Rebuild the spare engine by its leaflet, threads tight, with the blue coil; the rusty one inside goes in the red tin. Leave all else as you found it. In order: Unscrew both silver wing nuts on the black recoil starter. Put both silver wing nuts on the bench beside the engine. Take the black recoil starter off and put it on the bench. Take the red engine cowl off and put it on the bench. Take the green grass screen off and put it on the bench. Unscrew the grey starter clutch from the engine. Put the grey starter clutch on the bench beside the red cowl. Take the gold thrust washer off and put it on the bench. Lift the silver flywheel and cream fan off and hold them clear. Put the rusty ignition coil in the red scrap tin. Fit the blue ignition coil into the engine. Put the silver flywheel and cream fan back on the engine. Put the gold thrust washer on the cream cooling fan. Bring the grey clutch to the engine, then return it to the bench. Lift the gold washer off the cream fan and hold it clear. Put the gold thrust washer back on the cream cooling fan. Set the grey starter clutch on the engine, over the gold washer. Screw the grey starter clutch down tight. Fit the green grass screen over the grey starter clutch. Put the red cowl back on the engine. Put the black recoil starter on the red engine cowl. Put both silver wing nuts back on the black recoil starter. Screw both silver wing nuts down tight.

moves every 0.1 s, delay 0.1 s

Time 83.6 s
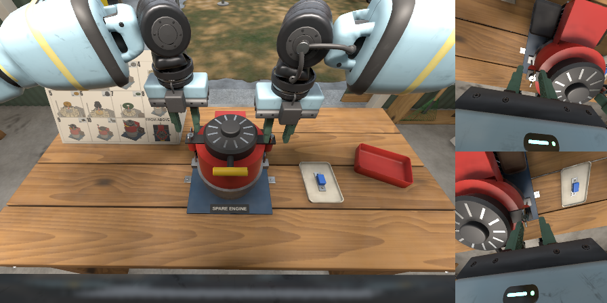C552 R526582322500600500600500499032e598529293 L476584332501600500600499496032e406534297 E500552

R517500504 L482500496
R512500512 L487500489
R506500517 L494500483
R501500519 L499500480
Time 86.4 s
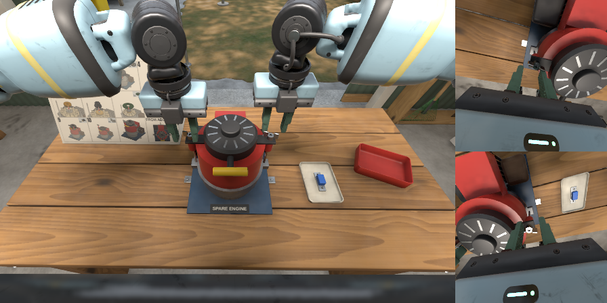C552 R525582329500600500600500498032e594529294 L477584325500600500600500496032e405534296 E500552

R502500480 L498499519
R509500485 L491500514
R515500491 L485500509
R518500498 L482500502e486497494
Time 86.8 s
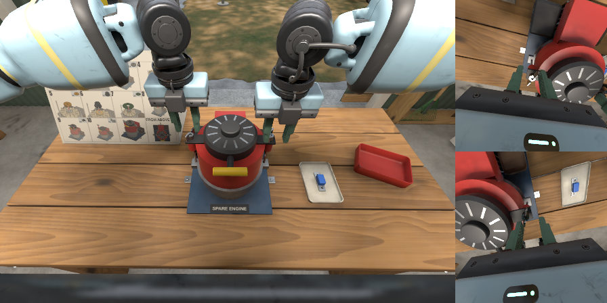C552 R526582322500600500600500499032e597528293 L476584332501600500600499496032e406534297 E500552

R517500504 L483500496
R512500512 L488500489
R506500518 L493500483
R501500520 L498500480
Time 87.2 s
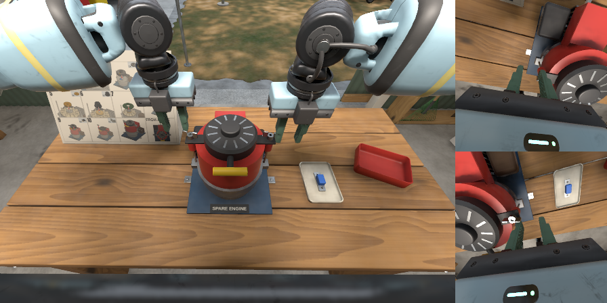C552 R533582325500600500600500499032e601529291 L469584330501600501600499497032e399534294 E500552

R499500519 L502501480
R492500514 L509500485
R485500508 L514500491
R482500502 L518500498
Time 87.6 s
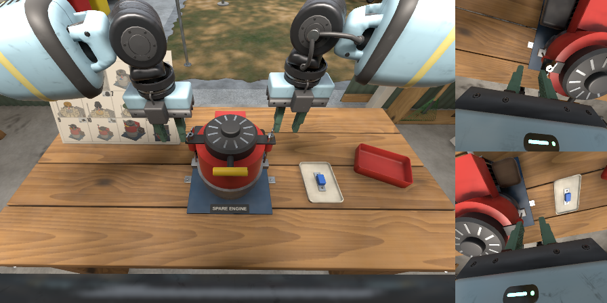C552 R532582331500600500600500499032e598529293 L470584323501600501600500497032e398534293 E500552

R482500496 L518500504
R488500489 L513499511
R494500483 L506499517
R499500480e507494496 L502500520
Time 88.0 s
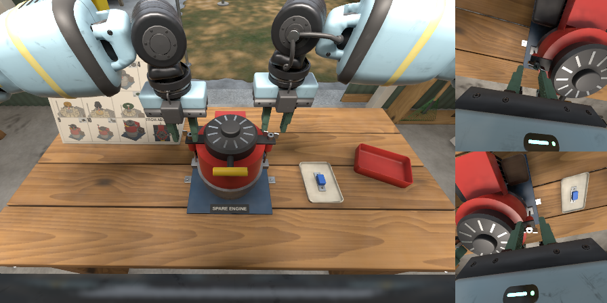C552 R525582330500600500600500498032e594529295 L476584324500600500600500496032e404534296 E500552

R502500480e509494495 L499500520
R509499485e513500494 L492500514
R514500492e515501493 L485500508
R518500499e514501493 L482499502
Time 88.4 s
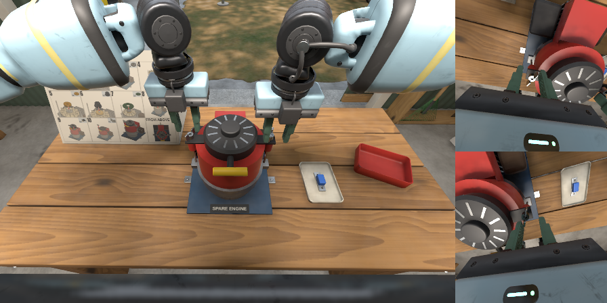C552 R527582322500600500600500499033e599528292 L475584332501600500600499496032e405534296 E500552

R518500504 L482499496
R513500511 L487500489e485497493
R506500517 L494501483e488497494
R501500520 L499500481
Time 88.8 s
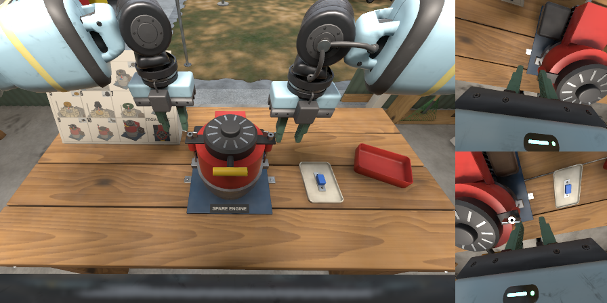C552 R533581324500600500600500499032e601529291 L469583329501600501600499497032e399534294 E500552

R498500520 L501500481
R491500514 L508500485
R485500508 L515500491
R483500502 L518500498
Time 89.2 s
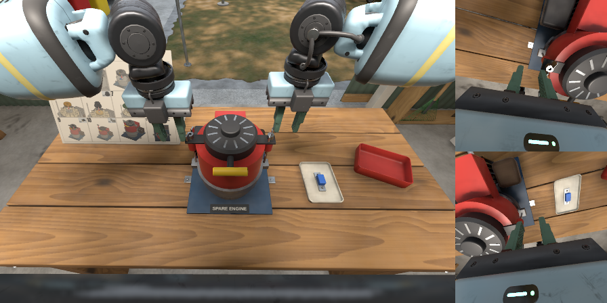C552 R531581331500600500600500499032e596529293 L471583323500600501600500497032e399534294 E500552

R483500496 L518500503
R487500489 L513500511
R493499485 L507500515
R496499488 L504499512
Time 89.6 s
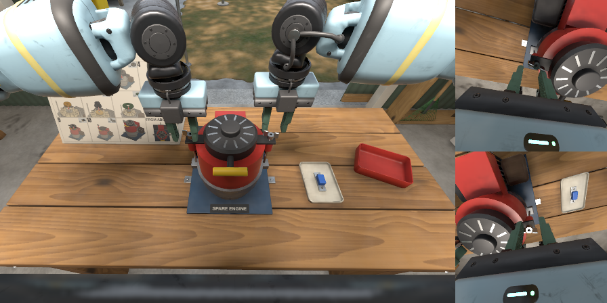C552 R525582330500600500600500498032e593529295 L476583324500600500600500496032e404534296 E500552

R496499495 L504499504
hold
L501500500
R500500500500500500468 L500500500500500500468
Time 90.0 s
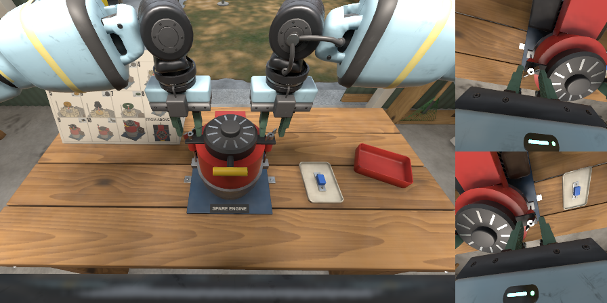C552 R523581327500600500600500499032e594529295 L478583327501600500600499496032e406534297 E500552

hold
L500500500
hold
hold
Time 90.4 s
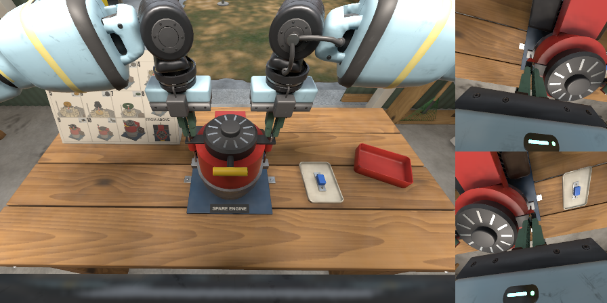C552 R523581327500600500600500499004e594529295 L478583327500600500600500496004e406534297 E500552

hold
hold
R500499501 L500499500
R500497501 L500497500
hold
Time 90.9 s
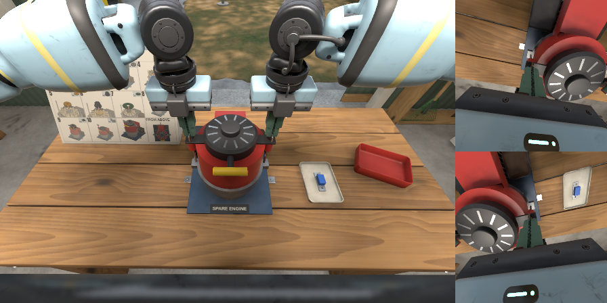C552 R523581327500600500600500499003e593528295 L478583327500600500600500496003e406533297 E500552

R500498500 L500498500
hold
hold
hold
R500494500 L500494500
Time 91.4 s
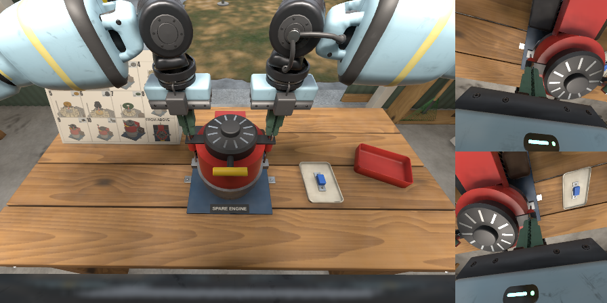C552 R523580327500600500600500499003e593528295 L478582327501600500600499496003e406533297 E500552

R501487499 L499488501
R503484491 L493484504
R506489480e511490493 L485487509e493491496
R510504469 L475502516e486499494
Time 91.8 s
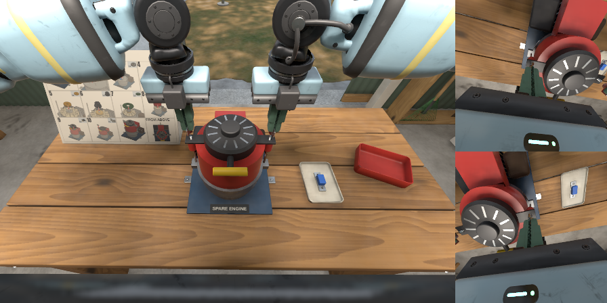C552 R524576325500600500600500499003e594526294 L477578328500600500600500496003e406531296 E500552

R513522461 L469520520e481512493
R513538461 L468537521e482520494
R511545464 L472545519e486522495
R511550465 L475551517e488524495
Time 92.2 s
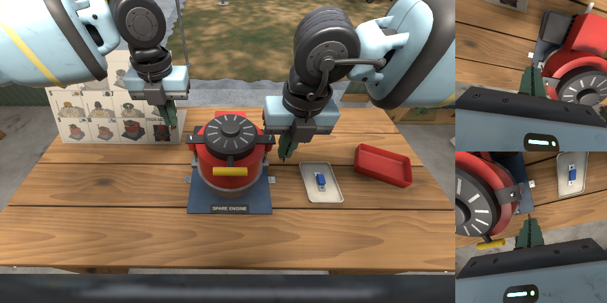C552 R529584310500600501600500499003e603528290 L465585336501600500600499497003e399535294 E500552

R511551465 L477553515e492524496
R511551465 L479554514e494525496
R510550467 L482553513e497525497
R509550470 L485553509e500525498
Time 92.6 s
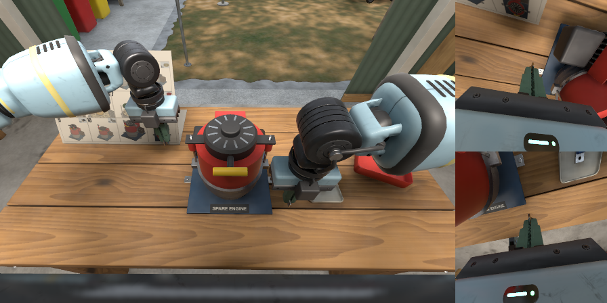C552 R534609293500600500600500499003e610543287 L453611343500600500600500496003e395548292 E500552

R508546476 L489548507e502522498
R506538484 L494538505e504517499
R503529492 L498528502
R501519497 L499517501
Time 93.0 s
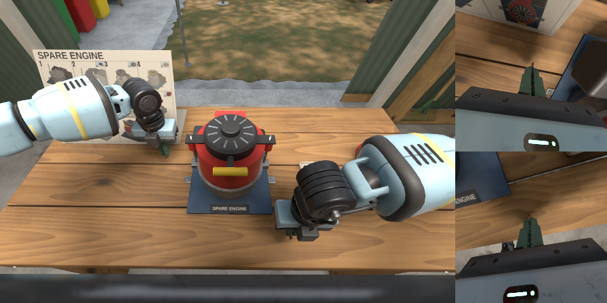C552 R537627284500600500600500498003e611553285 L449630346500600500600500496003e397556291 E500552

R500512499 L499511500
R500506501 L500505500
R500503500
hold
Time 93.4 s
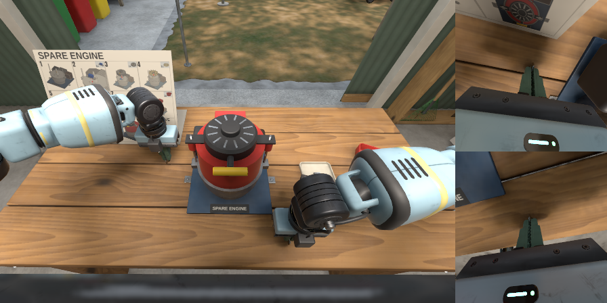C552 R537632284500600500600500499003e611555285 L449633346500600501600500496003e397558292 E500552

hold
R500500501 L500500501
hold
hold
hold
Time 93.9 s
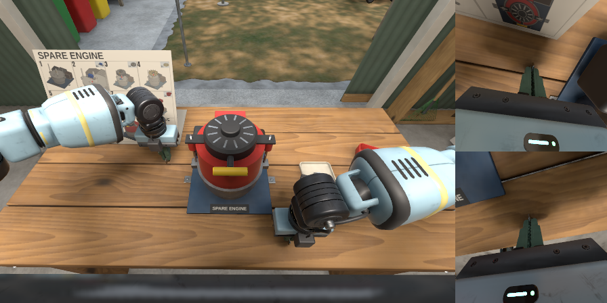C552 R537631284500600500600500499003e611554285 L449633346500600500600500496003e397558291 E500552

R500500500500500500515 L500501500500500500515
hold
hold
hold
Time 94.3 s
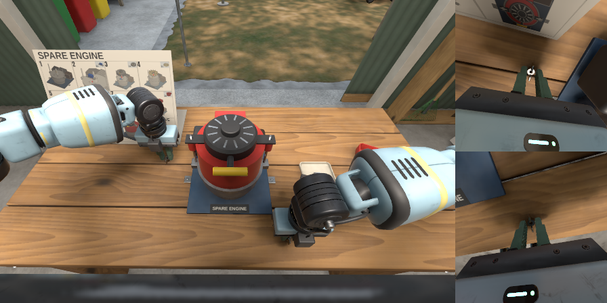C552 R537631284500600500600500499018e611555285 L449633346500600500600500496018e397558291 E500552

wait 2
R500495500
R500487500500500500540
R498474503500500500540
R495461506500500500537
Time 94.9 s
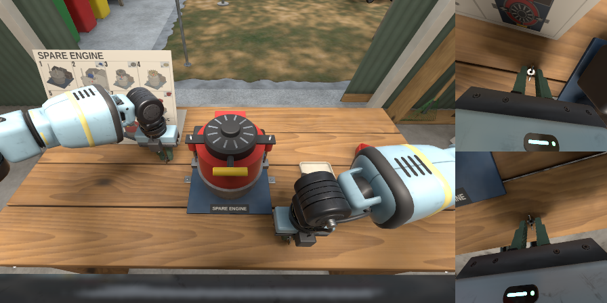C552 R537629284500600500600500498023e611553285 L449633346500600500600500496018e397558291 E500552

R491452510
R488448513e493468507
R487446515e490465507
R486445516
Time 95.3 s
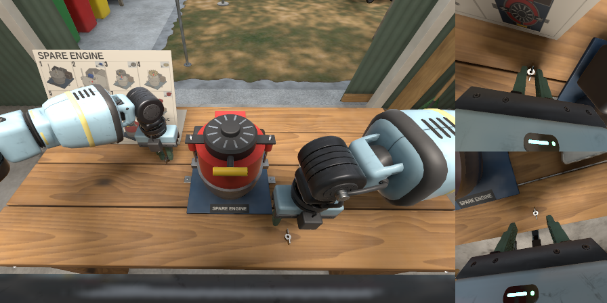C552 R534609288500600500600500499060e610542287 L449633346500600500600500496018e397558291 E500552

R486445516
R486446517 L500499500
R483452520
R478459525e478477508
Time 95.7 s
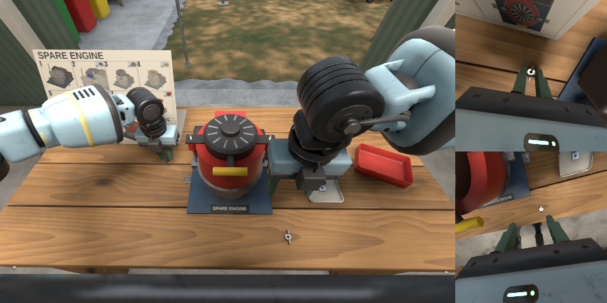C552 R528585295500600500600500499060e605529289 L449633346500600500600500496018e397558291 E500552

R472471533e469482512
R467480540e462489514
R464486543e458495515
R463488543e456496513
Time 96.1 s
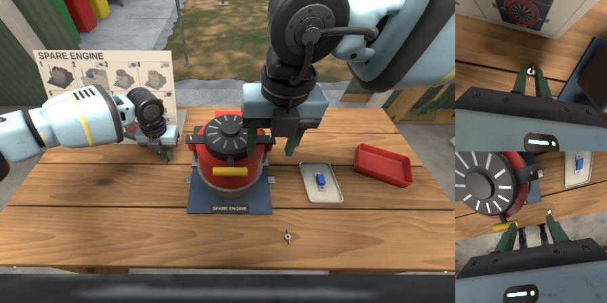C552 R516571308500600499600500499060e591521294 L449634346500600500600500496018e397558292 E500552

R468495537e460499510
R474501530
R484507520
R493510510
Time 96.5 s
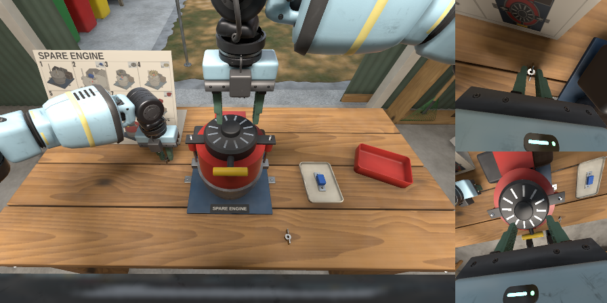C552 R502568324500600499600500499060e574521298 L449634346500600500600500496018e397558292 E500552

R498508503
R500503501
hold
hold
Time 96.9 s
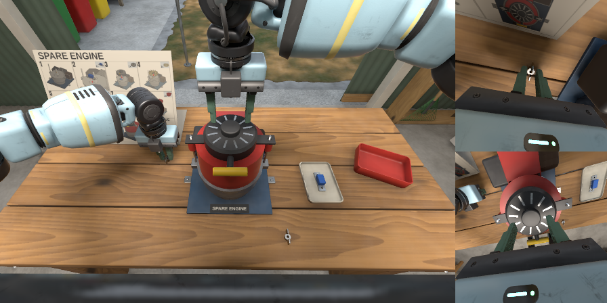C552 R500571327500600500600500499060e572522299 L449634346500600500600500496018e397558292 E500552

hold
R500506500
R500512500
R500516500500501500500
R500517500
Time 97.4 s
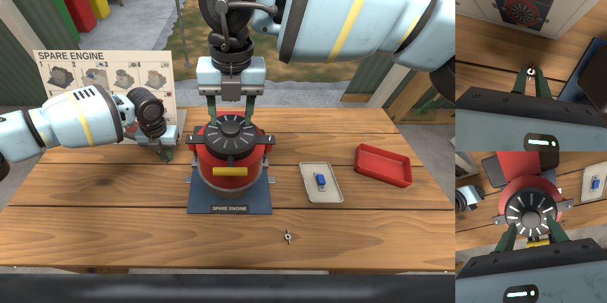C552 R500573327500600500600500499060e572524300 L449634346500600500600500496018e397558292 E500552

R500512500
R500506500
hold
hold
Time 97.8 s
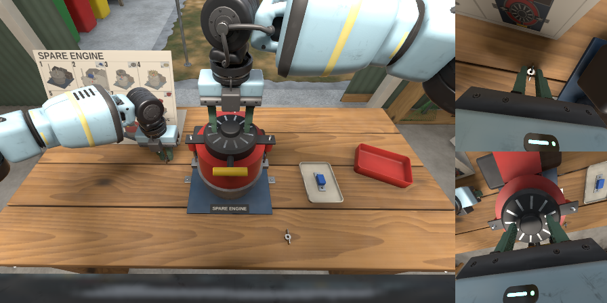C552 R500579327500600500600500498060e572526300 L449634346500600500600500496018e397558292 E500552

R500500500500500500467
hold
hold
hold
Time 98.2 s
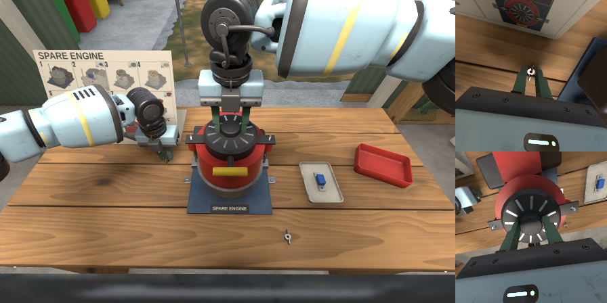C552 R500579327500600500600500498043e572526300 L449634346500600500600500496018e397558292 E500552

hold
hold
R500497500 L501494499
R500493500 L501486498500500500539
R500483500 L503471498500502500500
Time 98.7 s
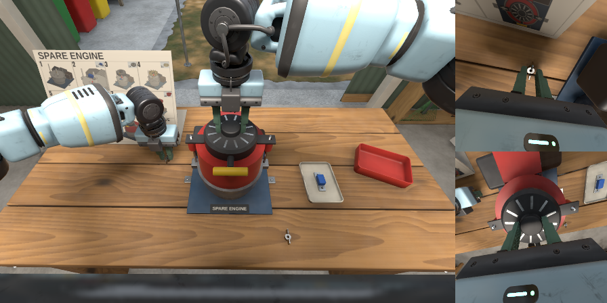C552 R500577327500600500600500498043e572526300 L449631346500600500600500496020e397557291 E500552

R503476499 L505458498500504500500
R513474496500501500500 L509448496500508500500
R525480493500502500500 L514444494500512500500e500472503
R540491489500503500500 L520442493500517500500e505470505
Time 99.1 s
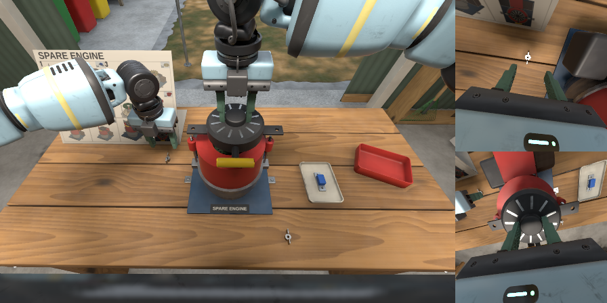C552 R506568325500600500600500496043e578521298 L453610344501600501599499485057e396547292 E500552

R551500486500504500500e550499485 L525444491500521500500e510472506
R557504484499505500500e555503482 L529448489500524500500
R557505483499505500500e554506478 L533452487500528500500
R557509483499505500500e552508474 L539465485499535500500
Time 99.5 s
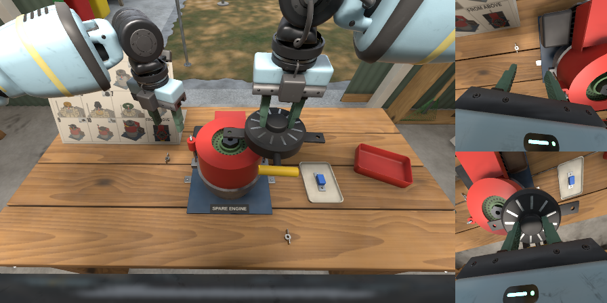C552 R529569319500600500599500490043e600523290 L465587340501600501587500451057e401536295 E500552

R556512483499505500500e550509470 L547477483499541500500
R554517484499505500500e546512468 L553487481500546500500
R553521484500505499500 L556493480500548500500
R551526485500505499500 L552500481500545500500
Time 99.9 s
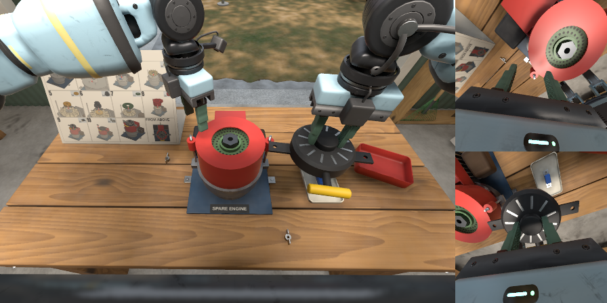C552 R553576311500600500598500482043e621527276 L487579331500600499537499407057e417532300 E500552

R549529485500504500500 L544504484501538500500e535500506
R549531485499504500500 L528509490500525500500
R549530485499504500500 L514510495500513499500
R548531485500504499500 L505509498500505499500
